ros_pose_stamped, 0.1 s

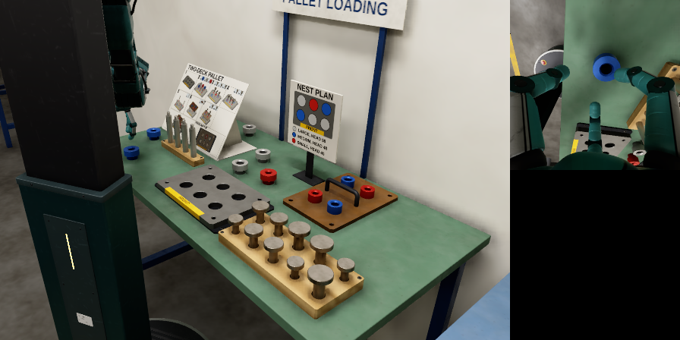R 406 258 926, 0 0 -100, 67 -74 0, 68, tips 0 -48 152, 34 20 152, -34 20 152. Base. Camera -803 -680 1511, 84 30 -45, 35 -94 1
pose: {position: {x: 0.4056, y: 0.2584, z: 0.9265}, orientation: {x: -0.934, y: -0.358, z: 0.001, w: 0.001}}
gripper: {position: 0.0675}
thumb: {thumb_x: 0.0000, thumb_y: -0.0478, thumb_z: 0.1522}
index: {index_x: 0.0338, index_y: 0.0195, index_z: 0.1520}
middle: {middle_x: -0.0340, middle_y: 0.0196, middle_z: 0.1520}
base: {forward: 0.0000, left: 0.0000, turn_left: 0.000}

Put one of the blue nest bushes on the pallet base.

pose: {position: {x: 0.4232, y: 0.2501, z: 0.9024}, orientation: {x: -0.953, y: -0.304, z: -0.003, w: -0.001}}
gripper: {position: 0.0673}
thumb: {thumb_x: 0.0000, thumb_y: -0.0428, thumb_z: 0.1522}
index: {index_x: 0.0362, index_y: 0.0209, index_z: 0.1517}
middle: {middle_x: -0.0356, middle_y: 0.0211, middle_z: 0.1526}
base: {forward: -0.0001, left: 0.0000, turn_left: 0.000}
